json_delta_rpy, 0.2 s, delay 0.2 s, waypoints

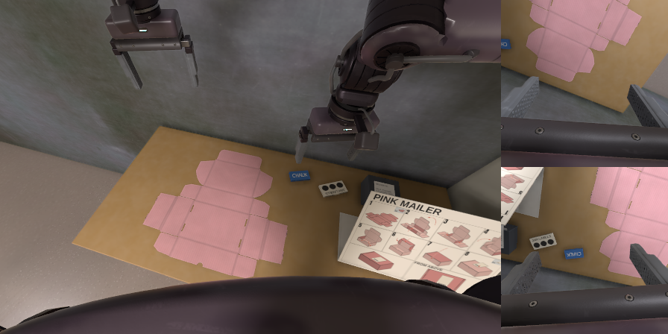R 401 -193 436, 0 0 -100, 0 100 0, 110. L 540 146 545, 0 0 -100, 0 100 0, 110. Base. Camera 129 -6 803, 57 -4 -82, -7 -100 0

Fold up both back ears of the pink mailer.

{"right": {"position": {"x": 0.4, "y": 1.9, "z": 0.3}, "rotation": {"roll": 0.0, "pitch": -0.1, "yaw": 0.0}}, "left": {"position": {"x": 0.5, "y": 2.9, "z": -0.3}, "rotation": {"roll": -0.1, "pitch": -0.1, "yaw": 0.0}}, "base": {"forward": 41.8, "left": 76.7, "turn_left": 4.1}}
